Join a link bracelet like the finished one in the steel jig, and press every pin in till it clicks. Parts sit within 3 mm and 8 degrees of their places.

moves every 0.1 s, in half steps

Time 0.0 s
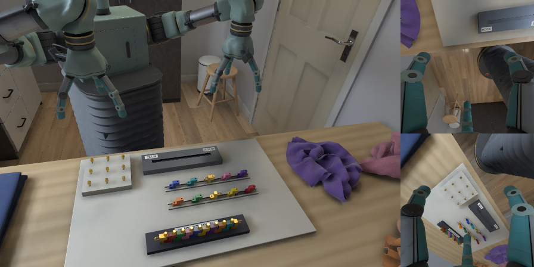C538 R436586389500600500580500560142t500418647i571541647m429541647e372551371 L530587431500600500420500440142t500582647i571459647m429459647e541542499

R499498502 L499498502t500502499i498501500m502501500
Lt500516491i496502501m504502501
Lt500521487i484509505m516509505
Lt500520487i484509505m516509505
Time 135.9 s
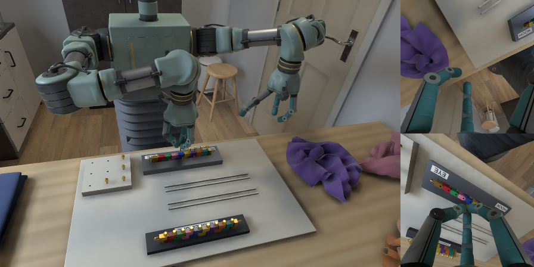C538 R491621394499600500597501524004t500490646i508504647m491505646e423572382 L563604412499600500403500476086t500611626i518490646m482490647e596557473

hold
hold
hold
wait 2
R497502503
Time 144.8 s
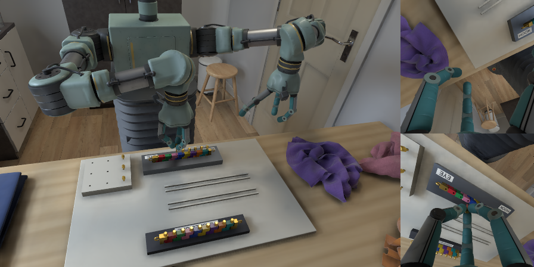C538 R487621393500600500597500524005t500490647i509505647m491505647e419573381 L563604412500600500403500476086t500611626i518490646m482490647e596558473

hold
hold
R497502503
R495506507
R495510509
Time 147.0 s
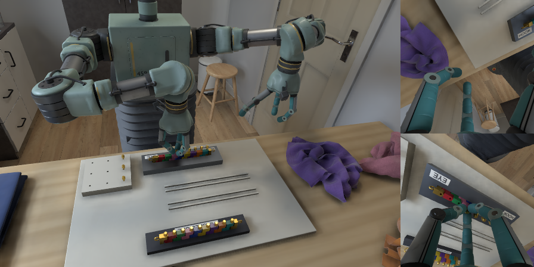C538 R487627394500600500597500524005t500490646i509505646m490506647e419578381 L563604412500600500403500476086t500611626i518490646m482490647e596558473

Rt500498500i502501500m498501500
Rt500497500i503502500m497502500
Rt500496500i504502500m497502500
Rt500495500i504503500m496502500
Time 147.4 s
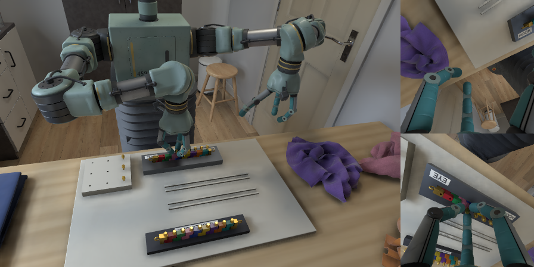C538 R487627394500600500597500524013t500486646i513507646m487508647e419578381 L563604412499600500403500476086t500611626i518490646m482490647e596558473

hold
hold
hold
R497494501
R483480500
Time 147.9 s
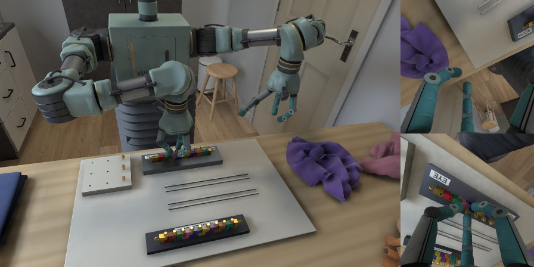C538 R487627394500600500597500524018t500483646i515509646m485509647e419578381 L563604412500600500403500476086t500611626i518490646m482490647e596558473

R464462499
R426462498
R390474497
R363488496
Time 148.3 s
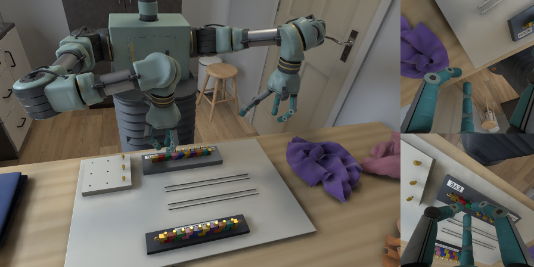C538 R476622393500600500597500524019t500483646i515509646m485509647e410575380 L563604412499600500403499476086t500611626i518490646m482490647e596558473

R348496495
R350500495
R358504496
R390514497
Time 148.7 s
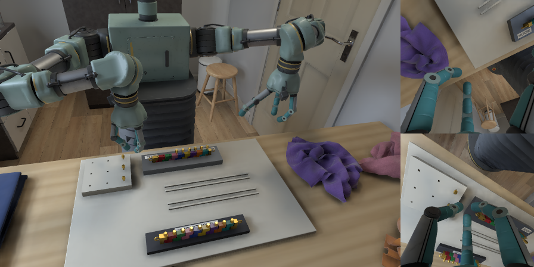C538 R453623392501600500597499524019t500483646i515509646m485509647e387576382 L562604412499600500403500476086t500611626i518490646m482490647e596558473

R425524500
R459524502
R480518501
hold
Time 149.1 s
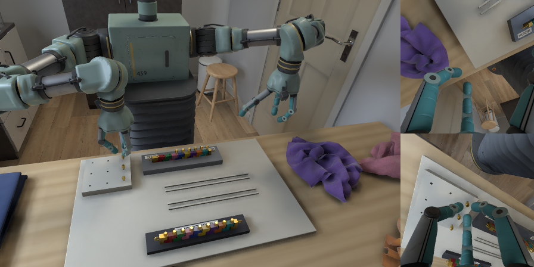C538 R446627392500600500597500524019t500483646i515509646m485509647e377578385 L562604412500600500403500476086t500611626i518490646m482490647e596558473

R497502501
hold
hold
R499512502
R497526503
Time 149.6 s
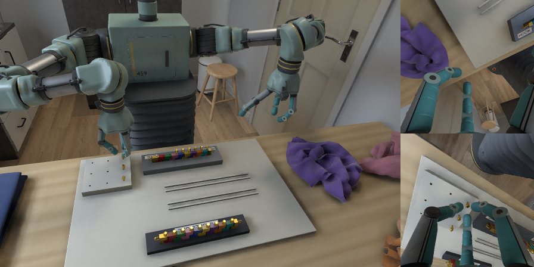C538 R446628392500600500597500524019t500483646i515509646m485509647e377579385 L562604412500600500403500476086t500611626i518490646m482490647e596558473

R497532503
R497528503
hold
R499508502
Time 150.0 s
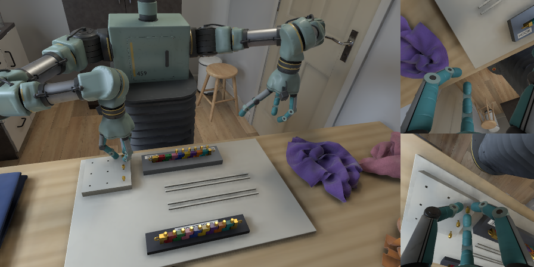C538 R446632392500600500597500524019t500483646i515509646m485509647e377582385 L562604412500600500403500476086t500611626i518490646m482490647e596558473

hold
hold
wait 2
Rt500505500i496498500m505497499
hold
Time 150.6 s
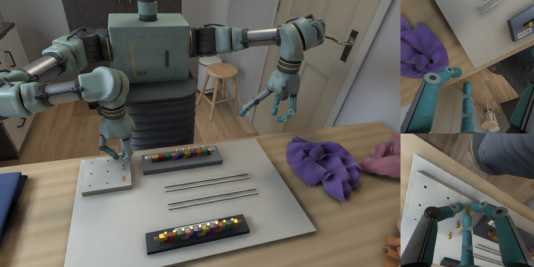C538 R446632392500600500597500524017t500484646i514508646m486508647e377582385 L562604412500600500403500476086t500611626i518490646m482490647e596558473

Rt500505500i496498500m505497500
Rt500505500i496498500m504498500
Rt500504500i496498500m504498500
Rt500501500i500499500m502499500
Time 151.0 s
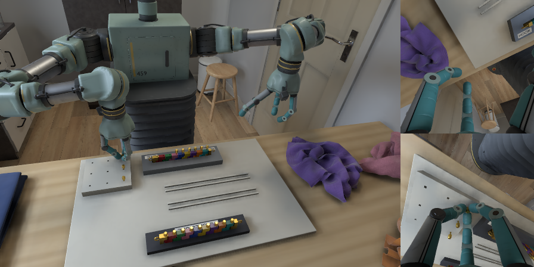C538 R446632392500600500597500524006t500490647i510506647m490506647e377582385 L562604412500600500403500476086t500611626i518490646m482490647e596558473

Rt500502498i496497497m504497497
Rt500506497i492495495m508495495
Rt500507496
Rt500506497
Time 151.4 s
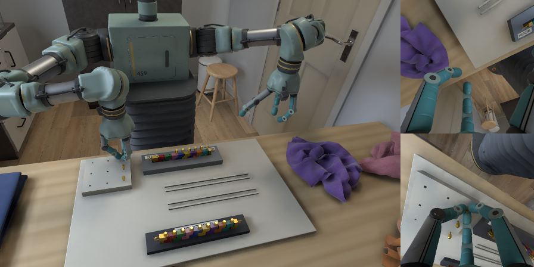C538 R446632392500600500597500524005t500490646i510506646m491505646e377582385 L563604412500600500403500476086t500611626i518490646m482490647e596558473

R499482502
R499454502
R523434502
R559430501
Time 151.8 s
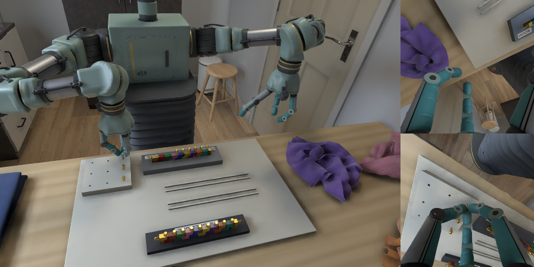C538 R447628392500600500597500524004t500490646i510506646m491505646e378579384 L562604412500600500403500476086t500611626i518490646m482490647e596558473

R599444503
R627464503
R638480502
R633492503
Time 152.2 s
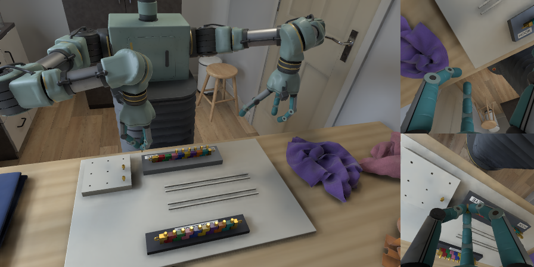C538 R464621392500600500597500524004t500490646i510506646m491505646e396574381 L563604412500600500403500476086t500611626i518490646m482490647e596558473

R616496503
R588498503
R559498501498502499500
R533500502
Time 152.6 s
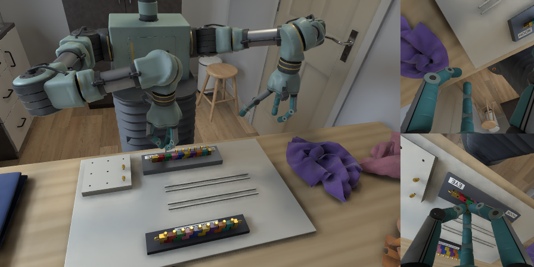C538 R480621392500600500597500524004t500490646i510506646m491505646e412573381 L563604412500600500403500476086t500611626i518490646m482490647e596558473

R515500501
hold
hold
hold
R499500504
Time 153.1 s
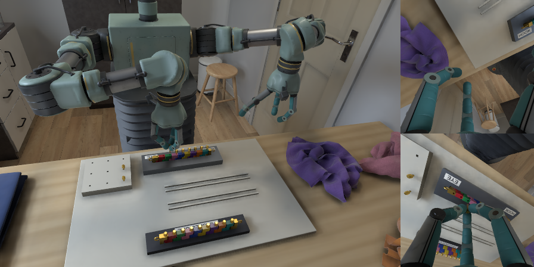C538 R483621392500600500597500523004t500490646i510506646m491505646e414573381 L563604412500600500403500476086t500611626i518490646m482490647e596558473

R499504504
R498510506
R496512505
R497514503
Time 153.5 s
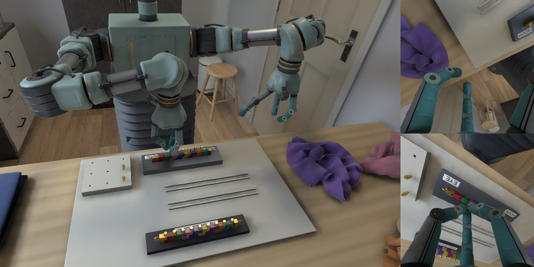C538 R483623393500600500597500523004t500490646i510506646m491505646e414574381 L563604412499600500403500476086t500611626i518490646m482490647e596558473

R497514501
R497514501
R497512501
R497512501
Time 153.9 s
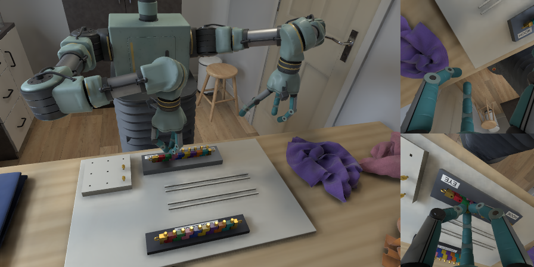C538 R483625393500600500597500523004t500490646i510506646m491505646e414576381 L563604412499600500403500476086t500611626i518490646m482490647e596558473

R497514501
R497514501
hold
R497508501
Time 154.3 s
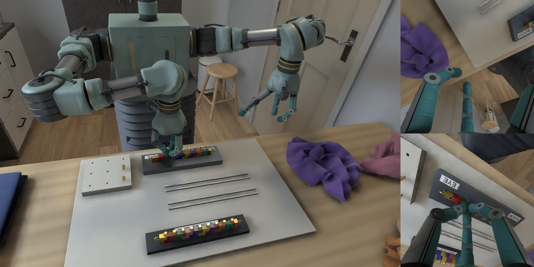C538 R483627393500600500597500523004t500490646i510506646m491505646e414577381 L563604412500600500403500476086t500611626i518490646m482490647e596558473

hold
hold
hold
Rt500504498i494496497m506497497
Rt500502499i498499499m502499499
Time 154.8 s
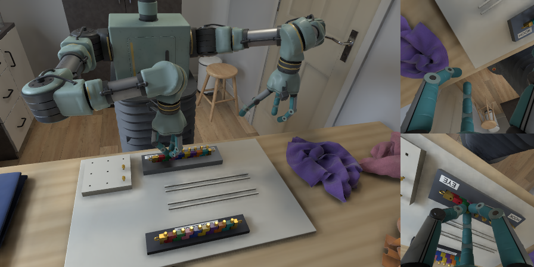C538 R483627393500600500597500523004t500490646i510506646m491505646e414578381 L563604412499600500403500476086t500611626i518490646m482490647e596558473

Rt500499500i501500500m499500500
Rt500498500i502501500m498501500
Rt500497500i503502500m497502500
Rt500496500i504502500m496502500
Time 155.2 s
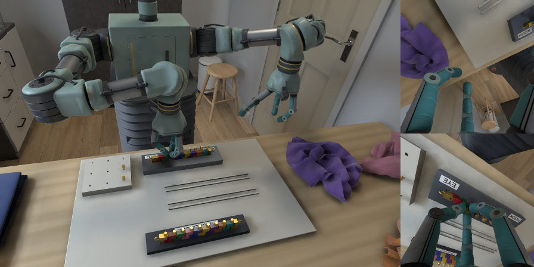C538 R483628393500600500597500523009t500488646i512507646m489506646e414578381 L563604412499600500403500476086t500611626i518490646m482490647e596558473

Rt500495500m496503500
Rm497502500
R497494501
R488478498
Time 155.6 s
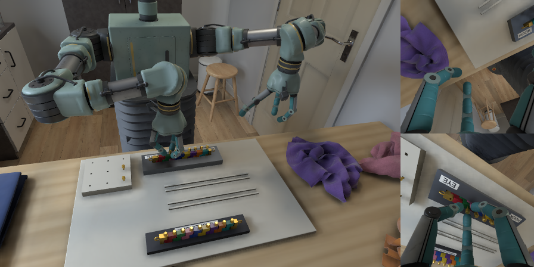C538 R483628393500600500597500523018t500483646i515508646m485508646e414578381 L563604412500600500403500476086t500611626i518490646m482490647e596558473

R472460494
R440462484
R407474474
R381488464
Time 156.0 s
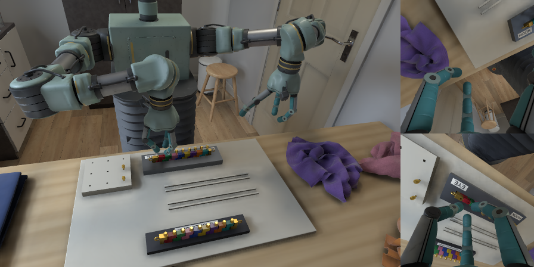C538 R476623390500600500597500523018t500483646i515508646m485508646e407574380 L563604412499600500403499476086t500611626i518490646m482490647e596558473

R372496461
R372500461
R381504464
R410514473
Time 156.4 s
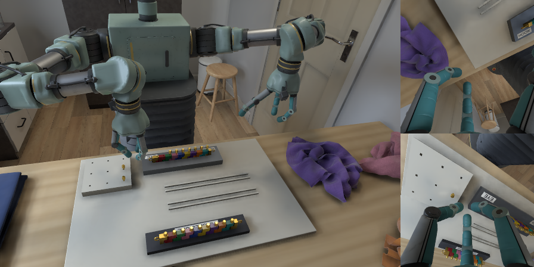C538 R456623384500600500597500523018t500483646i515508646m485508646e387574382 L562604412500600500403500476086t500611626i518490646m482490647e596558473

R442524485
R470524493
R486518497
hold
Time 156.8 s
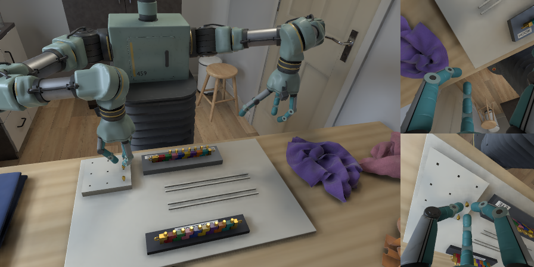C538 R449626382500600500597500523018t500483646i515508646m485508646e379576384 L562604412500600500403500476086t500611626i518490646m482490647e596558473

R497502501500498500500
hold
hold
R499498502500500500500
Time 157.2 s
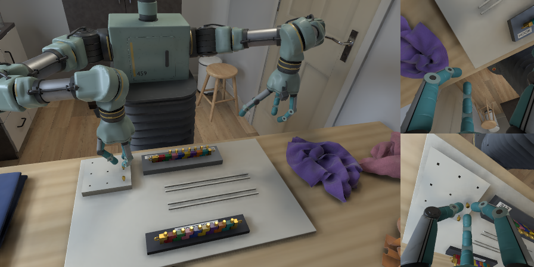C538 R449627381500600500597500524018t500483646i515508646m485508646e379576384 L562604412500600500403500476086t500611626i518490646m482490647e596558473

hold
hold
R499510502
R501522503
R501530503
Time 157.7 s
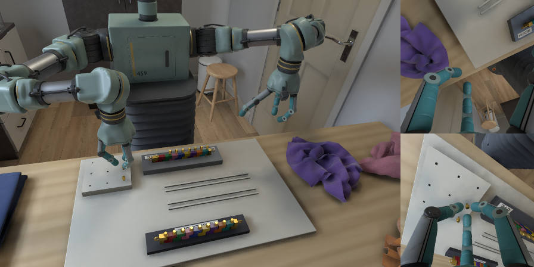C538 R449629381500600500597500524018t500483646i515508646m485508646e379577384 L562604412500600500403500476086t500611626i518490646m482490647e596558473

R499528502
R499518502
hold
hold
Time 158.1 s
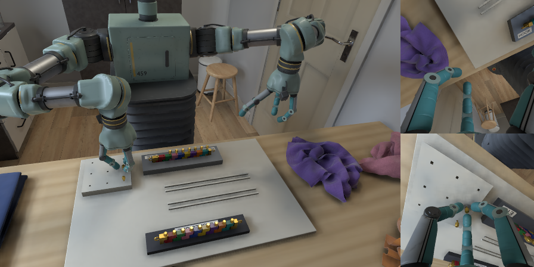C538 R449632382500600500597500524018t500483646i515508646m485508646e380580384 L562604412500600500403500476086t500611626i518490646m482490647e596558473

hold
hold
Rt500504500i496498500m504498500
hold
Rt500504500i496498500m504498500
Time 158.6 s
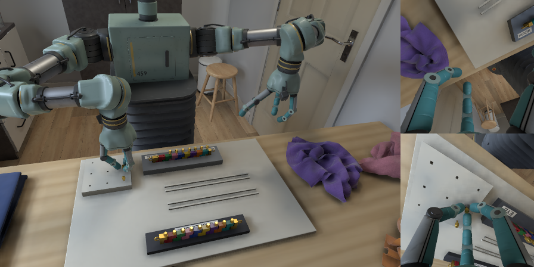C538 R449632382500600500597500524011t500486646i512507646m488507647e380580384 L563604412500600500403500476086t500611626i518490646m482490647e596558473

Rt500504500i496498500m504498500
Rt500504500i496498500m504498500
Rt500504500i496498500m504497500
Rt500501500i498499499m502498499
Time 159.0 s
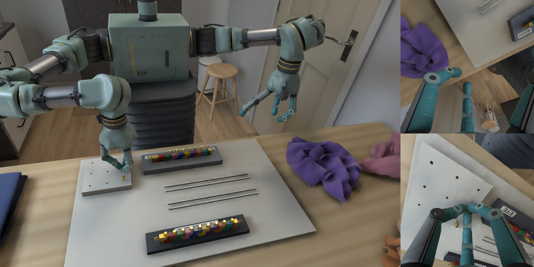C538 R449632382500600500597500524006t500489647i509505647m490506648e380580384 L562604412500600500403500476086t500611626i518490646m482490647e596558473

Rt500504498i494496496m506496496
Rt500506496i492495494m509495494
Ri492496495
hold
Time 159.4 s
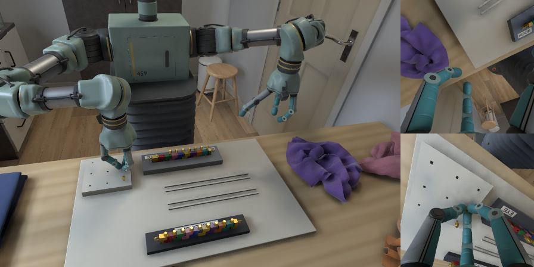C538 R449632381500600500597500524004t500489646i509505646m491505646e380580384 L563604412500600500403500476086t500611626i518490646m482490647e596558473

Rm507496496
R497486501i493496496
R497464501
R511442504
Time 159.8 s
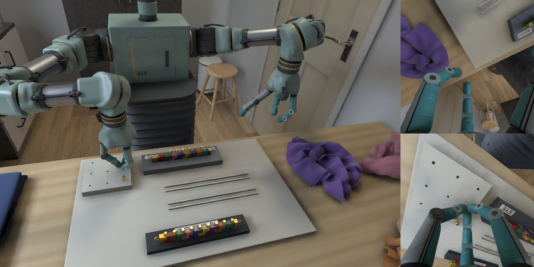C538 R449630381500600500597500524004t500489646i509505646m491505646e380579384 L562604412500600500403500476086t500611626i518490646m482490647e596558473

R539430515
R573436527
R599456537
R611476541
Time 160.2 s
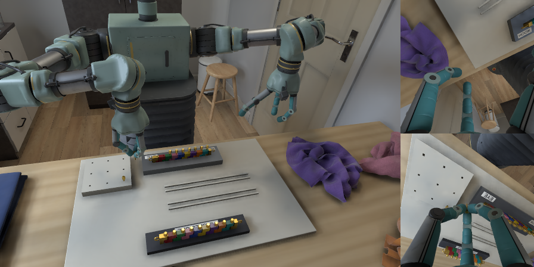C538 R460621385500600500597500524004t500489646i509505646m491505646e389573382 L562604412500600500403500476086t500611626i518490646m482490647e596558473

R609488541
R594494535
R573496527
R548498520
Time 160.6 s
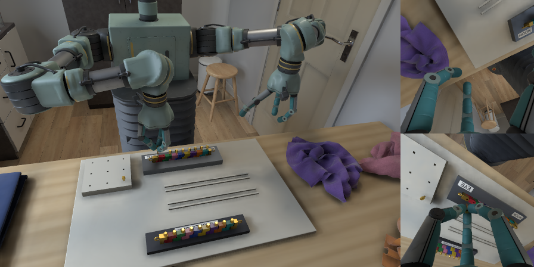C538 R475620390499600500597501524004t500489646i509505646m491505646e406572380 L563604412499600500403500476086t500611626i518490646m482490647e596558473

R527500512
R512502507
hold
hold
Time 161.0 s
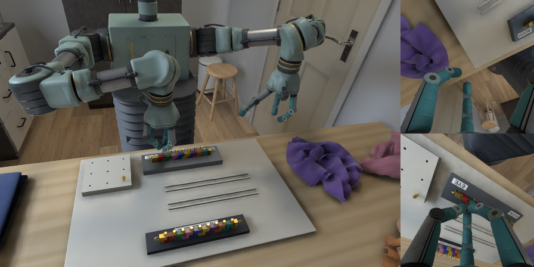C538 R478621391500600500597500524004t500489646i509505646m491505646e409572381 L562604412500600500403500476086t500611626i518490646m482490647e596558473

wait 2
R499500504
R499504504
R500508506
R500510506
